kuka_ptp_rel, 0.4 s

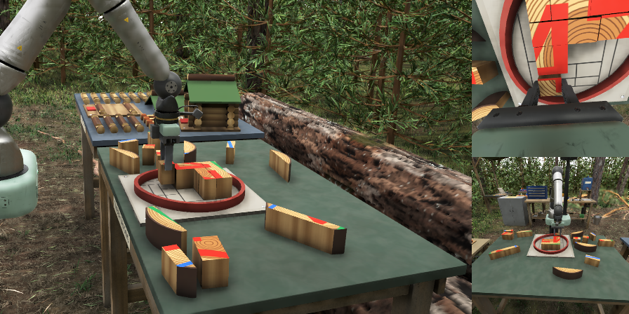R joints -8 28 -3 117 3 35 3, 484 42 79, -1 0 -100, -1 -100 0, 42. Torso joints 532. Base. Camera 170 -1289 497, 35 89 -28, 93 -36 4

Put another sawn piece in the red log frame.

PTP_REL {A1 0.11, A2 1.42, A3 0.13, A4 -0.08, A5 0.11, A6 -1.34, A7 -0.09}
GRIP(31.8)
